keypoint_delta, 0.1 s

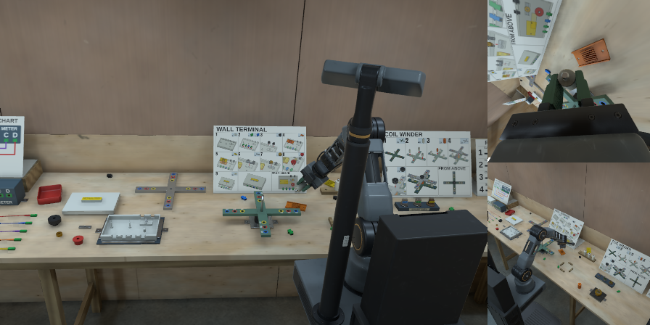R 280 864 1523, -46 81 36, 62 58 -53, 24. Base. Camera 978, 2 45 89, 100 -4 0

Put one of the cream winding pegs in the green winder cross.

R488500492503502498496491518
